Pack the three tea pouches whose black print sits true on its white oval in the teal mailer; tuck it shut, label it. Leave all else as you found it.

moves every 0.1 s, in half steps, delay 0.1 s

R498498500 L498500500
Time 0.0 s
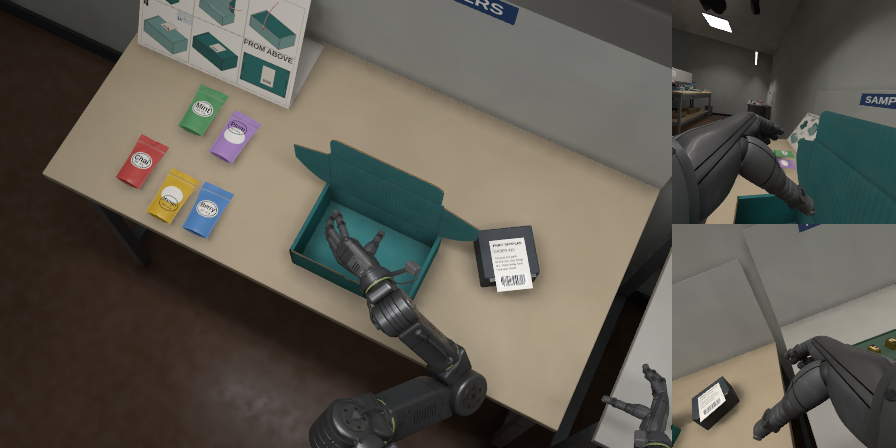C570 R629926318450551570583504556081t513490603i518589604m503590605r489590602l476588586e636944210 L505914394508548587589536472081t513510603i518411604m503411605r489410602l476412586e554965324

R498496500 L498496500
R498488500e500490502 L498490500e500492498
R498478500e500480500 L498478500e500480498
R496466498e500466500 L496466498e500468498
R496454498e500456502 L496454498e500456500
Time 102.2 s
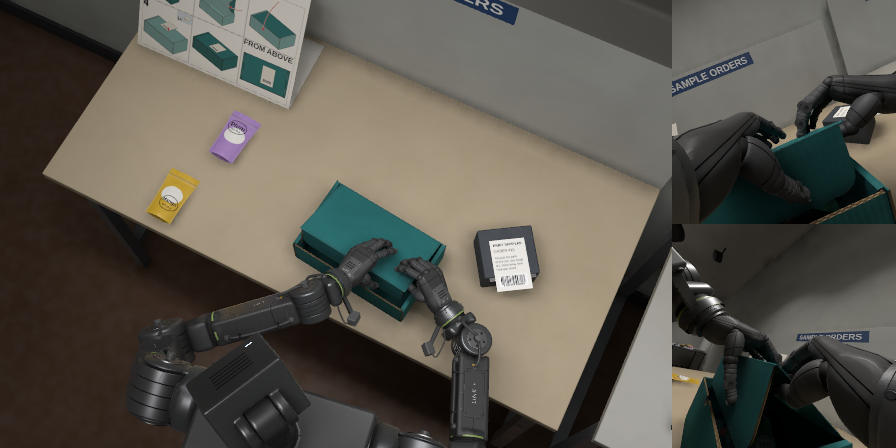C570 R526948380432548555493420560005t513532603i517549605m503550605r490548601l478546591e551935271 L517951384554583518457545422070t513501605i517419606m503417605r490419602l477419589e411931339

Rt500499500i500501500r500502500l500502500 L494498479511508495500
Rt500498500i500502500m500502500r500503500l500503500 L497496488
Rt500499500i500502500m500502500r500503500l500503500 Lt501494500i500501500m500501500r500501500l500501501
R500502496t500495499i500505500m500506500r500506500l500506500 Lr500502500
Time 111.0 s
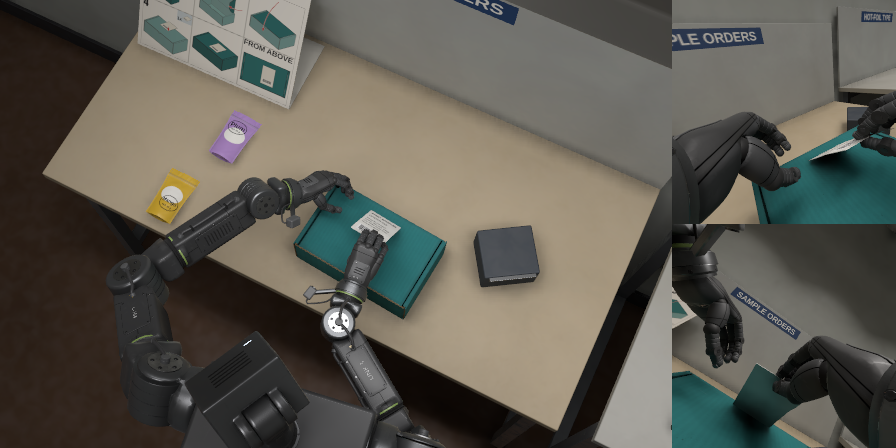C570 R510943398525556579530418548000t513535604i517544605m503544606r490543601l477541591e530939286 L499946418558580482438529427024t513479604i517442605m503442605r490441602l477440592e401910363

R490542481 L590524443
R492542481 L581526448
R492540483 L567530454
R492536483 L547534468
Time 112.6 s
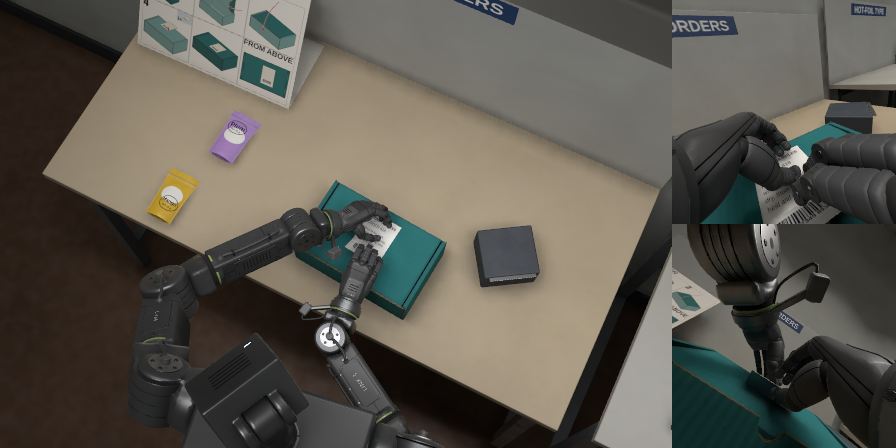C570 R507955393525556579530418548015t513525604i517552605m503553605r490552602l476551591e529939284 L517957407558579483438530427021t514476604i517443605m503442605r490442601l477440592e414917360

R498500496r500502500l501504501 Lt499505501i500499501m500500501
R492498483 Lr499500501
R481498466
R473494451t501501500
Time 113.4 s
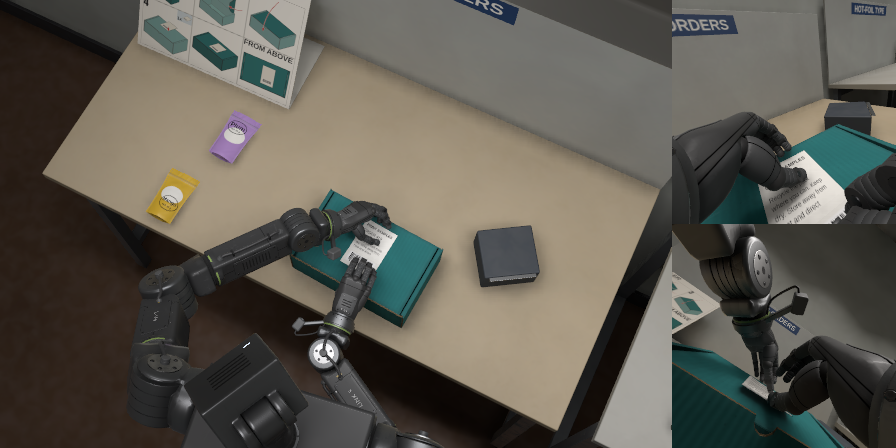C570 R504953383525556579530418548022t512521605i517555605m503555605r490555602l477556592e529940277 L517957406558580483438529427028t518483605i517443606m503443606r490444601l477440592e414917360

R600450427i500503500m500503500r500504500l500504500 Lt492496499r498495503
R611450434t500495500i500507500m500507500r500507500l500508500e598470423 Lt491495499
R616450439t500498500i500503500m500503500r500503500l500503500 Lt490495499r499495502
R620452441t500493500i500507500m500507500r500507500l500506500 Lt492496499r499495502
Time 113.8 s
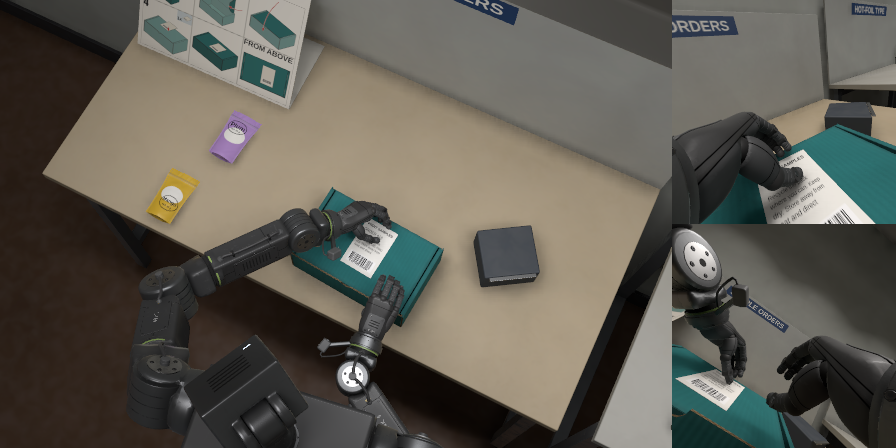C570 R517946372525556579530418549028t513519605i517559605m503559606r490560602l477562592e541937263 L517957406558580483438530427025t515480605i517443606m503443606r489443602l477440592e414917360

R622454444t500498500i500502500m500501500r500502500l500501500 Lt492498499
R624456446t500493500i500507500m500506500r500507500l500506500
R618460449t500490500i500510500m500510500r500510500l500508500
R586470464t500486500i500514500m500514500r500514500l500511498e576440463 Lt493501500
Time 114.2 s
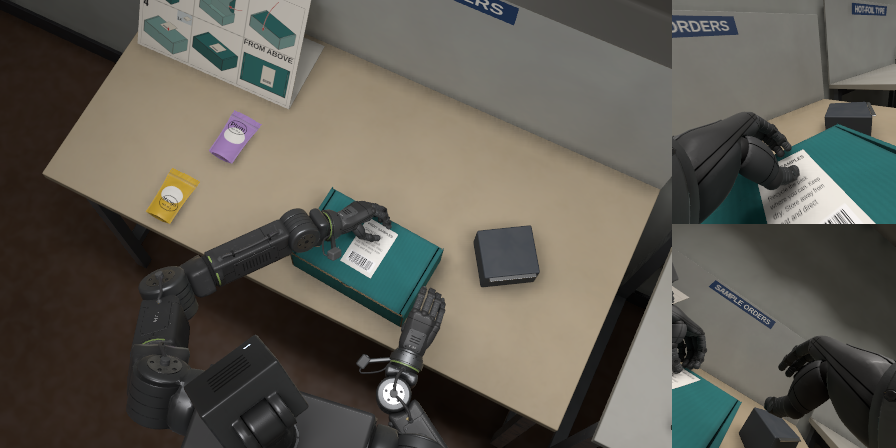C570 R538937361525556579530418549042t513512605i518567605m503566606r490567602l477569592e558929252 L517957406558580483438530427021t513476604i517443606m503443606r489443602l477440592e414917360

Lt493502500
Rl500505498 Lr499494502
Lt494503500
Lt494504500
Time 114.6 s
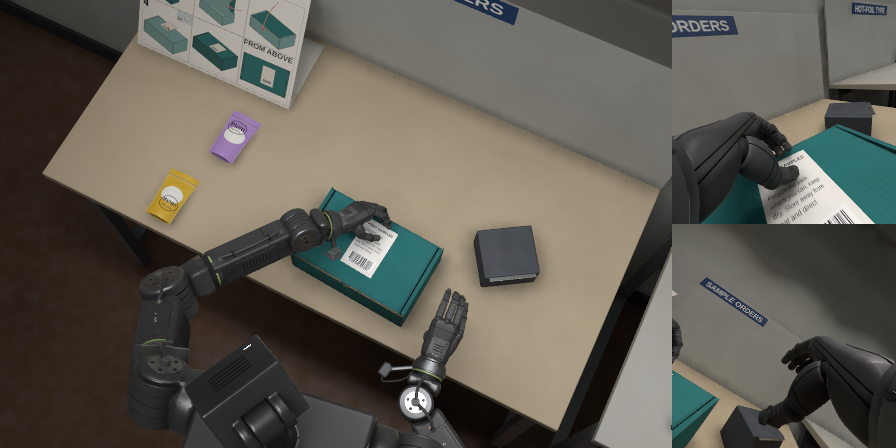C570 R546934358525556579530418548066t513501605i518578605m503578606r490579602l478576591e568921248 L517957406558580483438530427021t512476604i517443606m503443606r489442602l477440592e414917360

Rl499503499
Lt494505500
Lt494505500
R502502504 Lt494506500
hold
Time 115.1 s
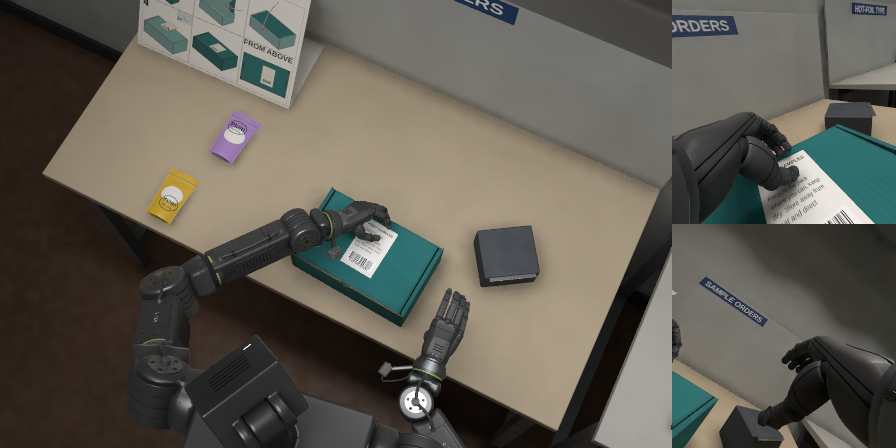C570 R547934358525556579530418548066t513500604i518579605m503578606r490579602l477580590e568921248 L517957406558580483438530427021t512477604i517443606m503443606r489442602l477440592e414917360

R502502504 Lt494506501r499494501
Lt494507501
hold
Lt494508501
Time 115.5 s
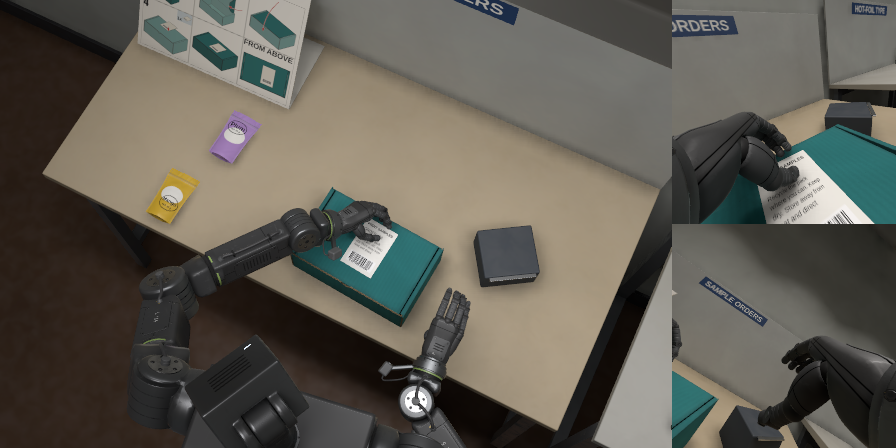C570 R547935358525556579530418548066t513500604i518579605m503578606r490579602l477580590e568921248 L517957406558580483438529427021t512477604i517443606m503443606r489439603l477440592e414917360

Lr500499501
L500502498t494509501
L500482498r500501500
L492474481
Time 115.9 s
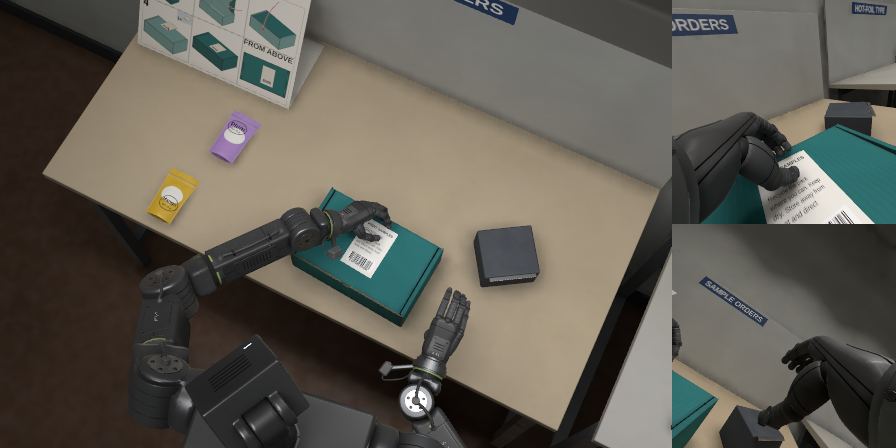C570 R547935358525556579530418548066t513500604i518579605m503578606r490579602l477580590e568921248 L517957406558580483438529427022t512477604i517443606m503443606r489438603l477440592e414917360

L473476449500498500500t496508501r500503499
L464494436t502500500r500503499
L471520447t505495500
L485530472t505494500
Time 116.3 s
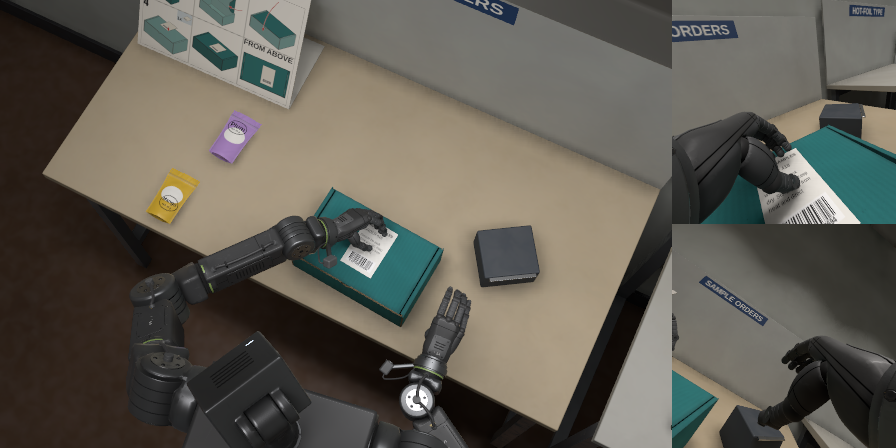C570 R547935359525556579530418549066t513500604i518579605m503578606r490579602l477580590e568921248 L515954401558580483439529427030t508485605i517443606m503443606r489440603l477440592e409919357

L495526491
L498502498
L498480498
L495470489r500501500
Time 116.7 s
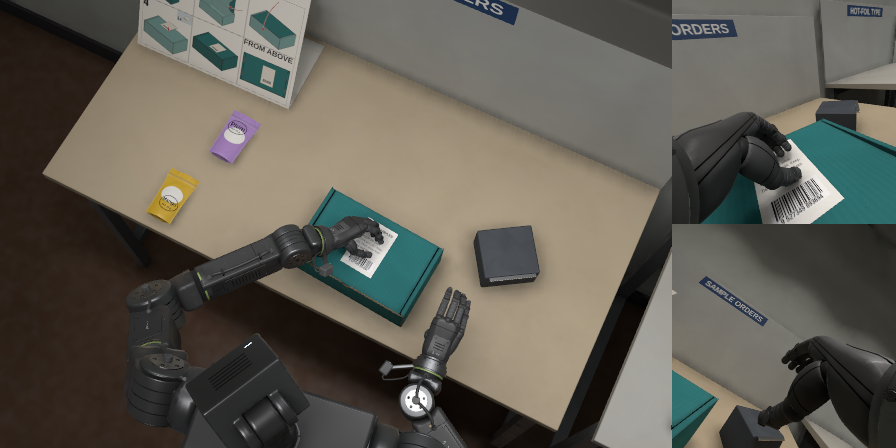C570 R547935359525556579530418548066t513500604i518579605m503578606r490579602l477580590e568921248 L513957398558580483439529426024t513479605i517443606m503443606r489441602l477440592e407920354

L484474474
L481496466
L485524472
L491534487
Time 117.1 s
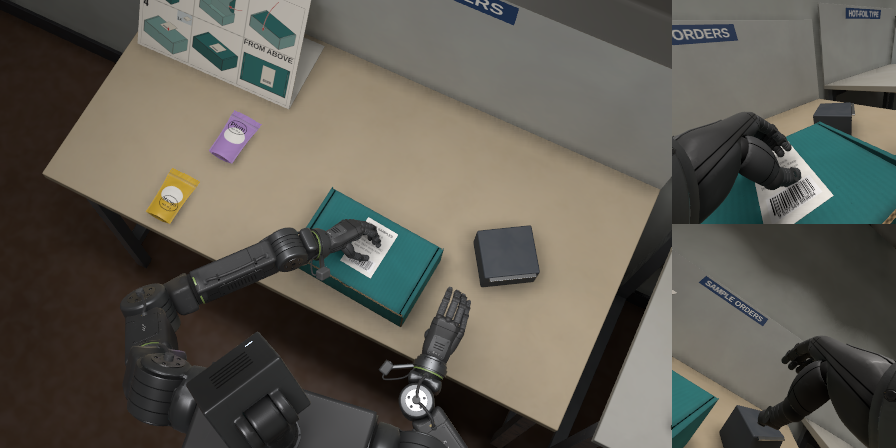C570 R547935359525556579530418548066t513500604i518579605m503578606r490579602l477580590e568921248 L511954395558580483439529426024t513479605i517443606m503443606r489442602l477440592e404921352

hold
L498502498
L498478498
L495470489
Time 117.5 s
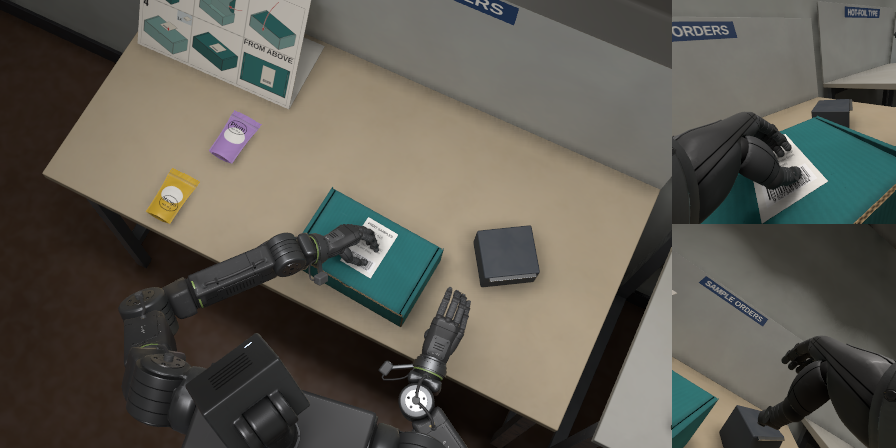C570 R547935359525556579530418548066t513500604i518579605m503578606r490579602l477580590e568921248 L510957394558580483439529426023t514478605i517443606m503443606r490442602l477440592e404922351

L484474474
L481496468
L485524472
L491534487
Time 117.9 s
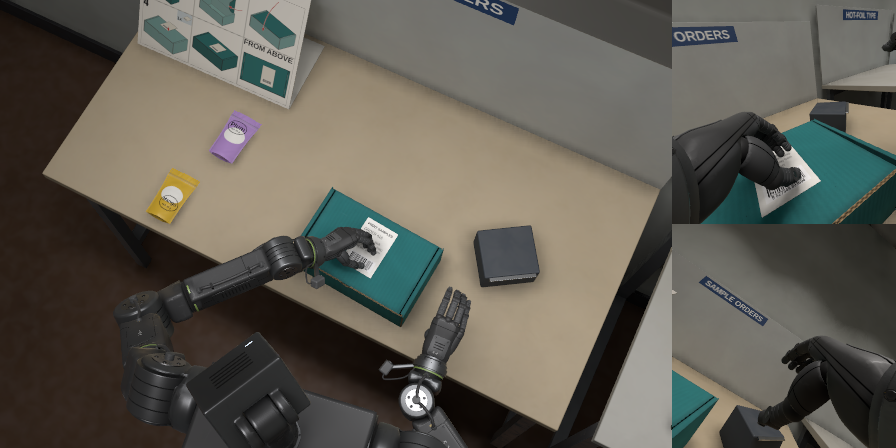C570 R547935359525556579530418548066t513500604i518579605m503578606r490579602l477580590e568921248 L508954390558580483439529426024t513479605i517443606m503443606r489442602l477440592e401922349

hold
L498514498
L498508498
Lt498501500
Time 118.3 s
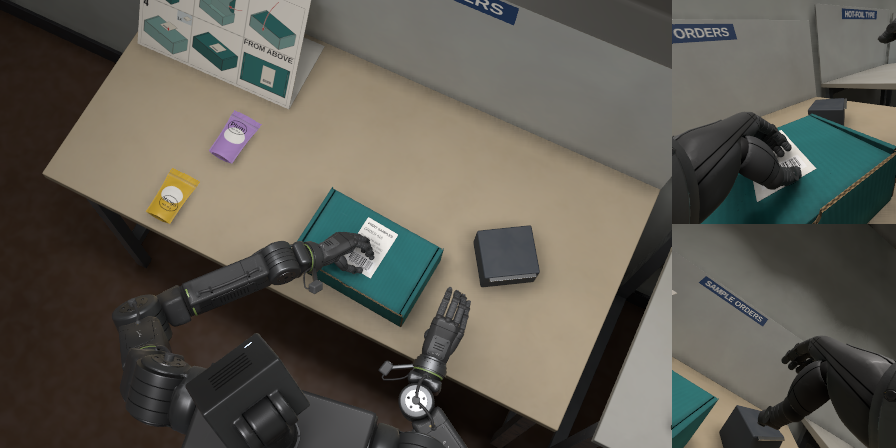C570 R547935358525556579530418548066t513500604i518579605m503578606r490579602l477580590e568921248 L508958389558580483439529426023t514478605i517443606m503443606r490442602l477440592e401923348

hold
L500502498
L498478500
L494452503t497504500i500498500m500498500r499499500l500499500
L470434521t498506500i500495500m500496500r500496500l500496500
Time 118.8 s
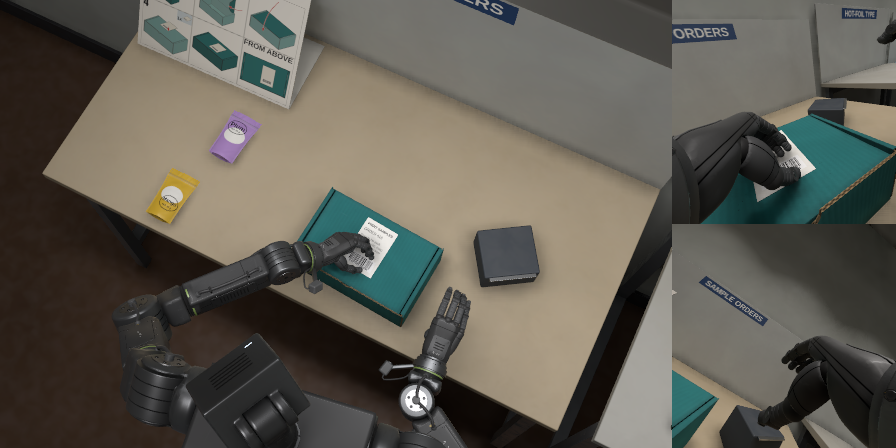C570 R547935359525556579530418548066t513500604i518579605m503578606r490579602l477580590e567921248 L507957389558580483439529426023t513478605i517443606m503443606r490442602l477440592e401923348

L442434541t500502500i500498500m500498500r500499500l500499500
L418442558t501505500i500494500m500494500r500494500l500494500
L407452567t501501500i500499500m500498500r500499500l500498500
L400456573t501506500i500494500m500494500r500493500l500494500
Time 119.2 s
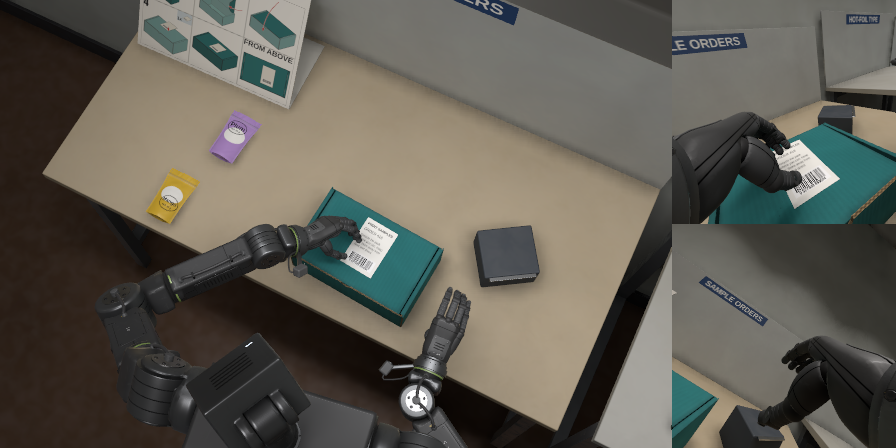C570 R547935359525556579530418548066t513500604i518579605m503578606r490579602l477580590e568921248 L499947396558580483439529426034t512484605i517438606m503438606r489437602l477435592e394917352

L398458574t500501500i500499500m500499500r500499500l500499500
L398456574t500506500i500494500m500494500r500494500l500494500
L398456574t500501500i500499500m500499500r500499500l500499500
L400456573t500506500i500494500m500494500r500494500l500494500
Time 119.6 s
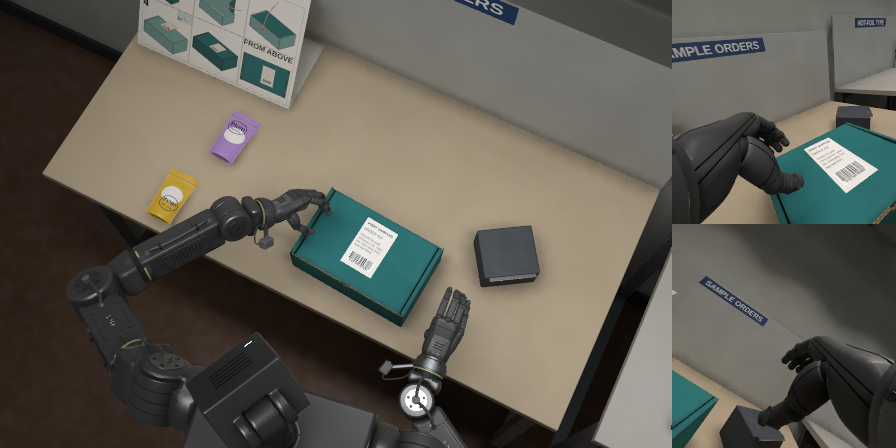C570 R547935359525556579530418548066t513500604i518579605m503578606r490579602l477580590e568921248 L484941407558580483439529426040t512487605i517435606m503434606r489434602l477432592e383905356

L405458569t500510500i500490500m500490500r500490500l500494499
L433470548t500511500i500489500m500489500r500489500l500493499
L461482526m500493499l500495498
hold
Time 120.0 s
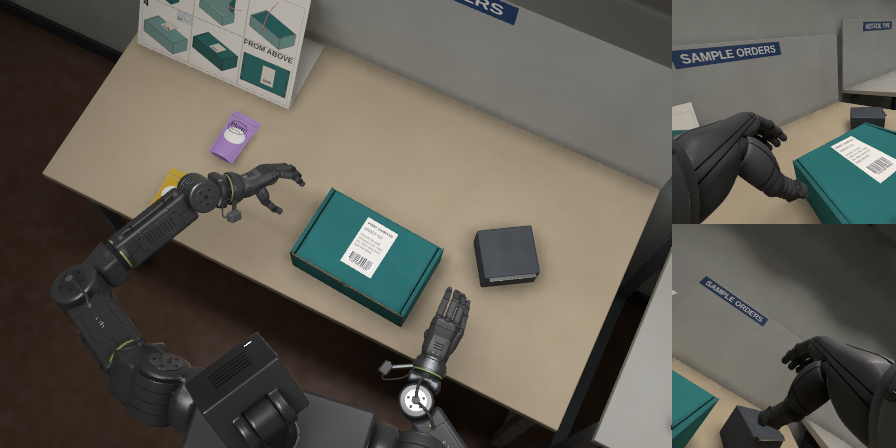C570 R547935359525556579530418548066t513500604i518579605m503578606r490579602l477580590e568921248 L469934418558580483439529426060t512497605i517424606m503424606r489424602l477424591e378900356

Ll500497499
Ll500500501
Ll500500501
Ll500499500
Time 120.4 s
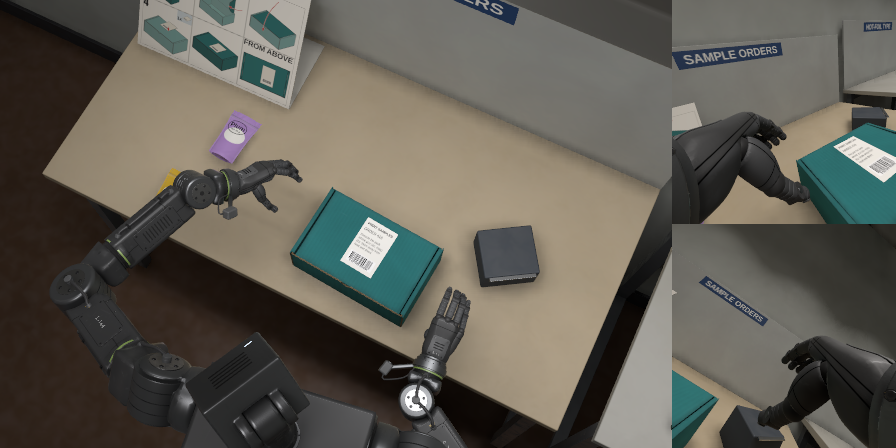C570 R547935359525556579530418548066t513500604i518579605m503578606r490579602l477580590e568921248 L467934420558580483439529426066t512500605i517422606m503421605r489421602l477421590e378899356

Ll500499500
hold
hold
hold
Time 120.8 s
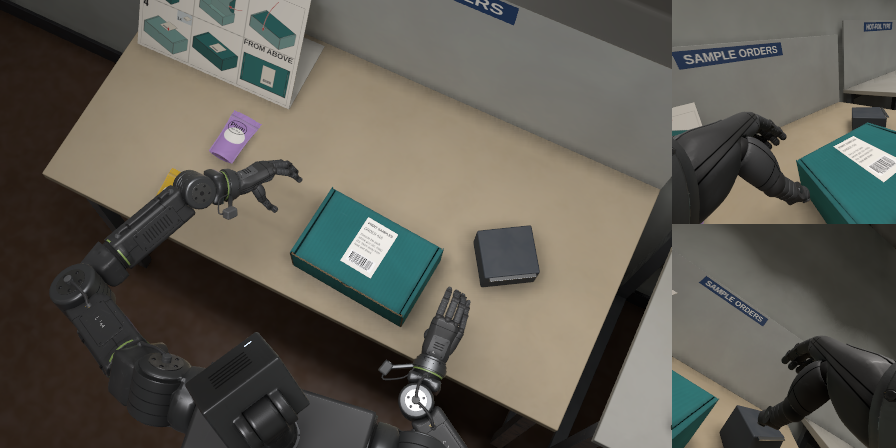C570 R547935359525556579530418548066t513500604i518579605m503578606r490579602l477580590e568921248 L467934420558580483439529426066t512500605i517422606m503421605r489421602l477421590e378899356

hold
hold
hold
hold
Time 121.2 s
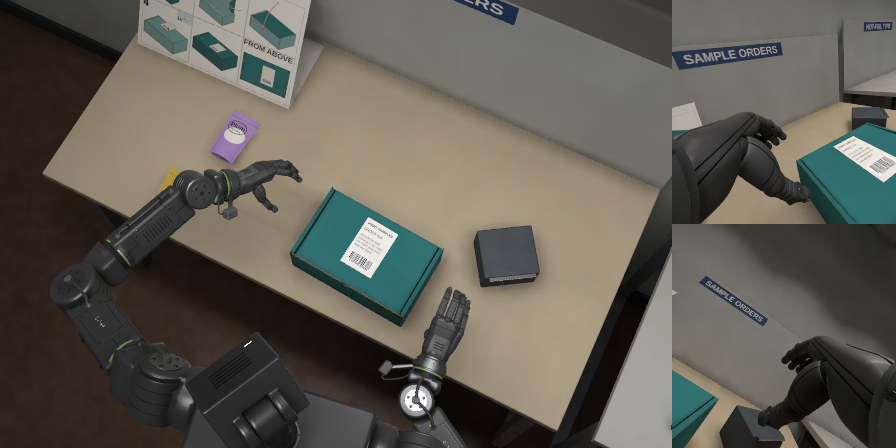C570 R547935359525556579530418548066t513500604i518579605m503578606r490579602l477580590e568921248 L467934420558580483439529426066t512500605i517422606m503421605r489421602l477421590e378899356

done
